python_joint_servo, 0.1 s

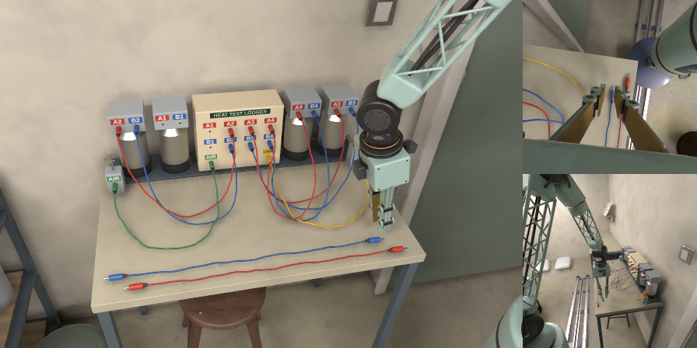R joints 50 21 135 -19 33 147, 276 -390 73, -23 -1 -97, 1 100 -1, 24. Torso joints 15. Base. Camera 772 299 847, -20 -75 -63, -97 22 4
arm.servo_j([0.877, 0.364, 2.362, -0.329, 0.584, 2.562])
arm.gripper.move(0.024)
torso.move(0.015)
base.move(0.000, 0.000, 0.000)

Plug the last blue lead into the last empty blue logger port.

arm.servo_j([0.879, 0.372, 2.384, -0.320, 0.562, 2.582])
base.move(0.000, 0.000, -0.001)
